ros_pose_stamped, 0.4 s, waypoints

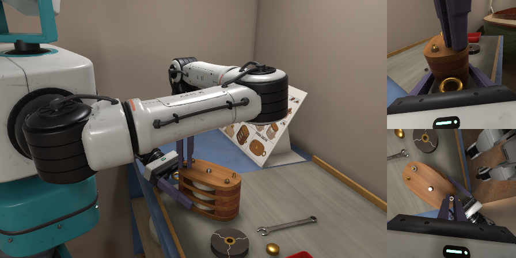R 410 -26 131, 0 0 -100, -74 68 0, 12. L 438 -59 34, 25 -92 -31, -97 -26 0, 98. Base. Camera -59 -652 552, 58 72 -38, 79 -62 1
right_pose: {position: {x: 0.4096, y: -0.0263, z: 0.1314}, orientation: {x: 0.403, y: -0.915, z: 0.001, w: 0.001}}
right_gripper: {position: 0.0121}
left_pose: {position: {x: 0.4375, y: -0.0592, z: 0.0337}, orientation: {x: 0.642, y: -0.493, z: 0.468, w: 0.356}}
left_gripper: {position: 0.0979}
base: {forward: 0.0000, left: 0.0000, turn_left: 0.000}

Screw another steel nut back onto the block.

right_pose: {position: {x: 0.4096, y: -0.0263, z: 0.1304}, orientation: {x: -0.020, y: -1.000, z: 0.000, w: 0.001}}
right_gripper: {position: 0.0001}
left_pose: {position: {x: 0.4380, y: -0.0594, z: 0.0336}, orientation: {x: 0.643, y: -0.491, z: 0.467, w: 0.356}}
left_gripper: {position: 0.0882}
